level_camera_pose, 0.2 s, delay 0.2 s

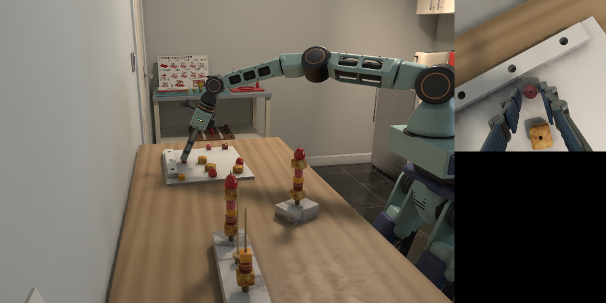R -160 452 1379, -42 91 1, 3 0 100, 33. Base. Camera 504, 0 31 95, 100 1 0
R460613595458591501503500600033 B500500500

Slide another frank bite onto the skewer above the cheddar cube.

R460615595458591502503500600033
